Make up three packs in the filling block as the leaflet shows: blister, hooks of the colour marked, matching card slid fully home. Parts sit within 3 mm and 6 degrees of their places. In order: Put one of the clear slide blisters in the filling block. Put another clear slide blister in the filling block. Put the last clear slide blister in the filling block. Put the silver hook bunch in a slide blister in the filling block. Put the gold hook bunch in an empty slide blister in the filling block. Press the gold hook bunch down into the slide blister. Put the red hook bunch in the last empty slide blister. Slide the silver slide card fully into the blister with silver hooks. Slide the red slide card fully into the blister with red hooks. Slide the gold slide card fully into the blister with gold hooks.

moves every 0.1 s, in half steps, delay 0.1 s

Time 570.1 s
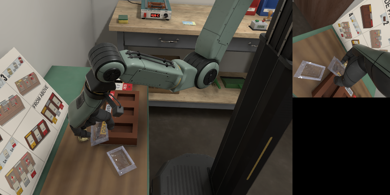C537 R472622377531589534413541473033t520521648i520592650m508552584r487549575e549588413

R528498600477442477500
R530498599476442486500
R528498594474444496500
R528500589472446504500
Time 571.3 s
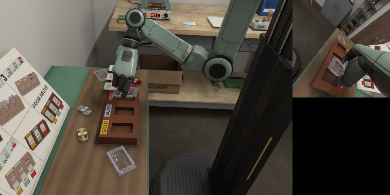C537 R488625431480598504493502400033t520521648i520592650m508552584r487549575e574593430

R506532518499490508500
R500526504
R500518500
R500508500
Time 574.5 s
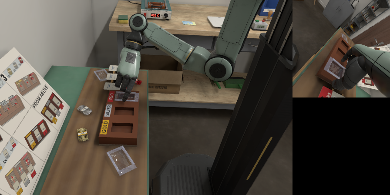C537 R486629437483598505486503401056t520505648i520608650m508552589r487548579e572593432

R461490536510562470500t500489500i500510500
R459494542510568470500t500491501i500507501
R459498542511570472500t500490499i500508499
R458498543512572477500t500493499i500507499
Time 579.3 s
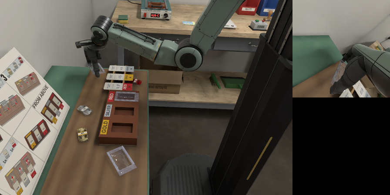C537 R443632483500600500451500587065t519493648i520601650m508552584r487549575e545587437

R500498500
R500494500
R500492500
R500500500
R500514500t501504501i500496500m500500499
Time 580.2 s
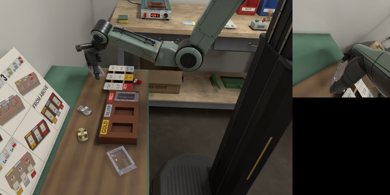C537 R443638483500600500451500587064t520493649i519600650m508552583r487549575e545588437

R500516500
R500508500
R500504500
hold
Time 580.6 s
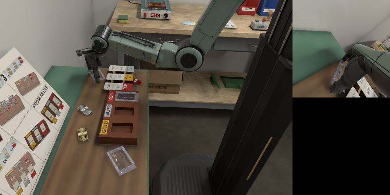C537 R443641483500600500451500587064t520493649i519600650m508552583r487549575e546588437

hold
hold
Rt500501500i500498500
Rt500499500i500501500
hold
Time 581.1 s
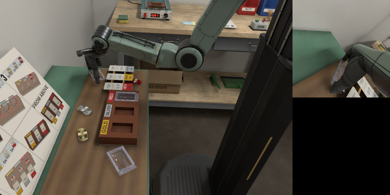C537 R443641483500600500451500587064t520493649i519600650m508552583r487549575e546588437

Ri500501500
Rt500499500i500501500
Ri500502500
Rt500496499i500505500
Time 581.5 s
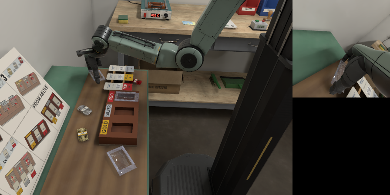C537 R443641483500600500451500587067t520491649i519601650m508552583r487549575e546588437

Rt500496499i500512500m500500503r500499502
Ri500514500m500500505r500499504
Rm500500505
Ri500507500r500500503
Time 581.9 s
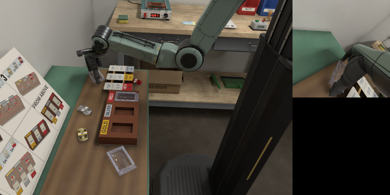C537 R443641483500600500451500587078t520487647i519615650m508552587r487548577e546588437

Ri500503500
Rm500500501
Rt500501500
Rt500502501
hold
Rt500502501
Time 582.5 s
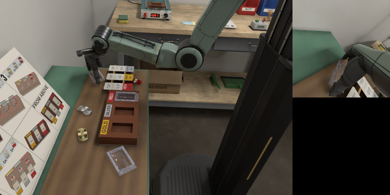C537 R443641483500600500451500587078t520489648i519620650m508552589r487548580e546588437

R500490500t500502501
R500474500t500503501
R500462500t500503500
R500458500
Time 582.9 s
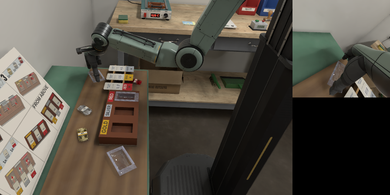C537 R443636483500600500451500587075t520492649i519620650m508552589r487548580e545588437

R500468500
R500486500
hold
R500500500
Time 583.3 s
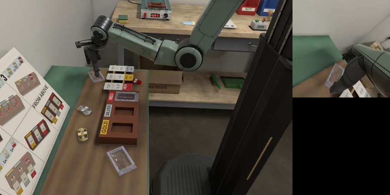C537 R443632483500600500451500587074t520493648i519620650m508552589r487548580e545587437

hold
R501500498502500496500t500497500i501503499
R500500496506500490500t500494499i501505498
R499502493509500482500
R498502488513502475500i500503499
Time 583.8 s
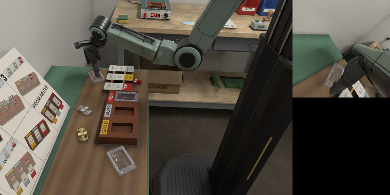C537 R444632482505600503451500587080t520488648i520623649m508552589r487548580e542586437

R498502488515504474500
R499502491513502479500
R500500494507502488500
R501498498502500494500
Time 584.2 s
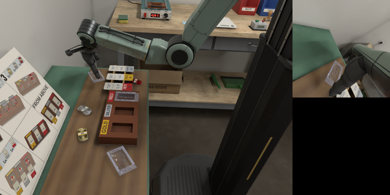C537 R444633481522597512452500588083t520487647i520625648m508552589r487548580e534583436

hold
hold
hold
hold
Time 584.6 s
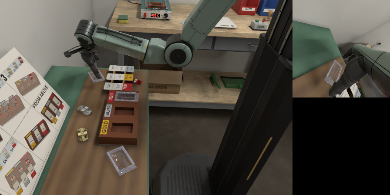C537 R444632481523596512452500588083t520487647i520625648m508552589r487548580e534583436

hold
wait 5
R504518502t500506501i500492502
R508536506500502500500t500509501i500489502
R510540506t500509501i500490501
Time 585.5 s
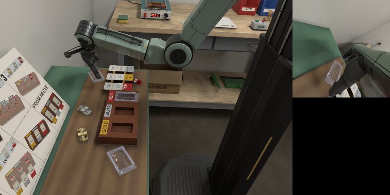C537 R445635481523596512453500588077t520490648i520621649m508552589r487548580e535584436

R509534504t500506500i500494500
R506526502t500505500i500495500
R504516502t499505500i499494500
R502506501t499501500i499494500
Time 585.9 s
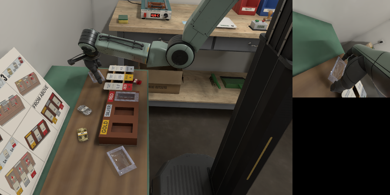C537 R447642482523596512453500588064t520499648i520611650m508552589r487548580e536584436

Rt500505501i500496501m500500499r500500499
Ri501498501m500500497r500500497
Rm500500496
R500502500i500497500r500500497
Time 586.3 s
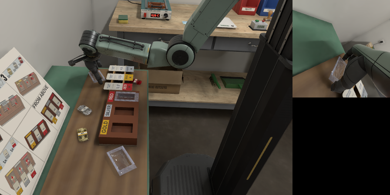C537 R447642482523596512453500588063t519500649i520610650m508552587r487548578e536584436

Rt501503500m500500497r500501498
R500496500
R500486500
R500470500
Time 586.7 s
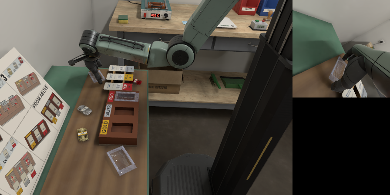C537 R447641482523597512453500588062t520500649i519610650m508552584r487549575e537584436

R500456500
R500458500t500504500i501496500r500500499
R500468500
R500484500
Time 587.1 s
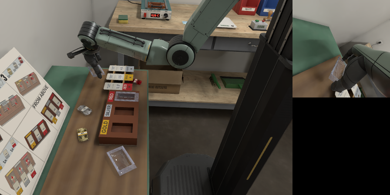C537 R447633482523597512453500588061t520501648i520609650m508552584r487549574e536584436

hold
hold
R505494487500496500500
R512490470500490500500
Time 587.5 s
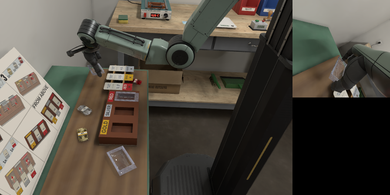C537 R447632481523597512452500588060t520501648i520609650m508552584r487549574e537585435

R526484443500480500500
R537478420500474500500
R545480402500468500500
R547484392498464499500
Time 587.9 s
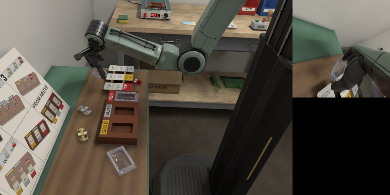C537 R454627465519597517436499577060t520501648i520609650m508552584r487549574e550589430

R550490389498462499500
R551496387499462497500
R551500387499462497500t500506501i500495501
R550502389496462498500
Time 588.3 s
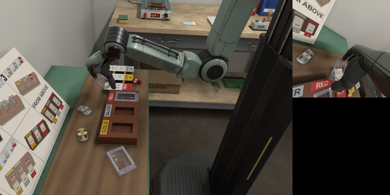C537 R465626440514596523417499555060t520502648i520608650m508552584r487549574e567592427

R551502387496462498500
R551502387498464499500
R551500387498462499500
R551500387497462497500
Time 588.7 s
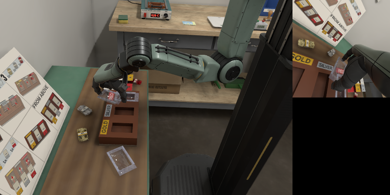C537 R476626415507596526404499529058t520503649i520608650m508552584r487549574e578593430

R550502391497464497500
R544504399498466499500
R535512419498472499500
R526518443496480498500
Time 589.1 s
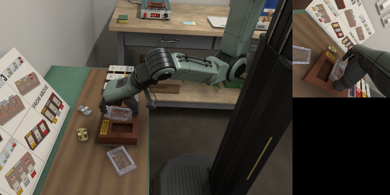C537 R486626394500596527400499504058t520503649i520608650m508552584r487549574e581593433

R515526469
R505528489496496498500
R501520498
R500510500
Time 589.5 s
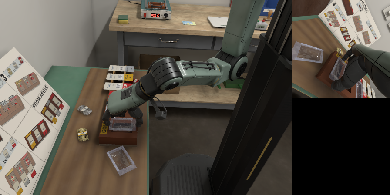C537 R488632390500597526400500499058t520503649i520608650m508552584r487549574e583593434

R500506500
R500502500
hold
hold
R501500498500498500500
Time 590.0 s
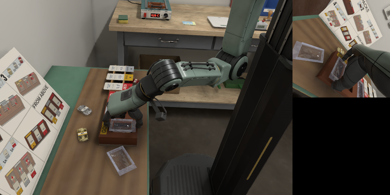C537 R488632390500597526400500499058t520503649i520608650m508552584r487549574e583593434

R503500497500496500500
R503500497
hold
hold
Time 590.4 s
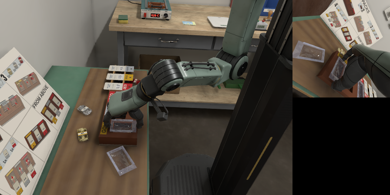C537 R488632389499597526400500497059t520503649i520608650m508552584r487549574e583593434

Rt499503500i500497500
Rt500501500i500499500
Rt500499500i500501500
hold
Rt500499500i500501500
Rt500499500i500501500
Rt500497500i500503500
Rt500493500i500508500m500500502r500500502
Ri500507500m500500504r500499503
Rt500497500m500500504r500499504
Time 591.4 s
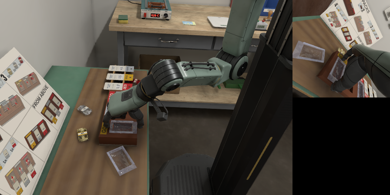C537 R488632389499597526400500497068t519496649i520615650m508552585r487549575e583593434

Rm500500503r500499503
Rm500500502r500500502
hold
Rr500500501
hold
R500498500t500501500i500499500
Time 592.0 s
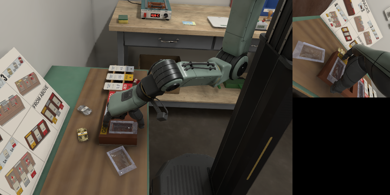C537 R488632389499597526400500497071t519495649i520617650m508552589r487548579e583593434

R502492496500498500500t500504500i500495500
R501484487500494500500t500504500
R505478463502482501500t500504500i500496500
R509476437502468501500t500504500i500496500
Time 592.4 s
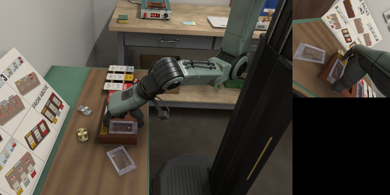C537 R489629385497597526400500491064t520499649i520612650m508552589r487548580e582593434

R511484410501456498500t500504500
R513496395499448497500t500501500
R510510402498452499500t500502500i500498500m500500498r500501498
R506520427498462499500t500501500i500499500m500500501r500500501
